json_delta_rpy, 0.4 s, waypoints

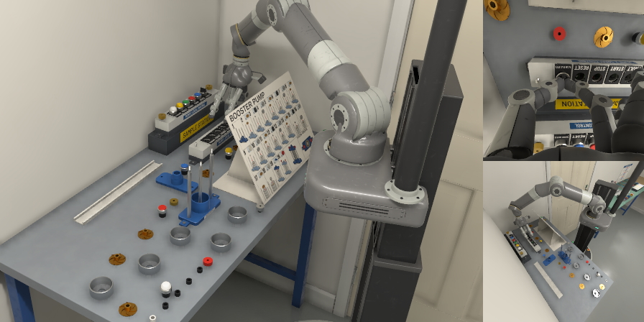R 464 -565 956, 4 6 -100, 33 94 7, 0, tips 0 -9 174, 30 116 164, 0 9 176, -30 117 163. Base. Camera 139 1292 1903, 13 -84 -53, -98 -19 6

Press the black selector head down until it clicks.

{"arm": {"position": {"x": -0.2, "y": 4.5, "z": -5.0}, "rotation": {"roll": 0.8, "pitch": 0.5, "yaw": 0.1}, "thumb": {"thumb_x": 0.0, "thumb_y": -1.8, "thumb_z": 0.1}, "index": {"index_x": 0.0, "index_y": 0.4, "index_z": 0.1}, "middle": {"middle_x": 0.0, "middle_y": 1.4, "middle_z": 0.0}, "ring": {"ring_x": 0.0, "ring_y": 0.3, "ring_z": 0.7}}, "base": {"forward": -0.1, "left": 0.0, "turn_left": 0.0}}
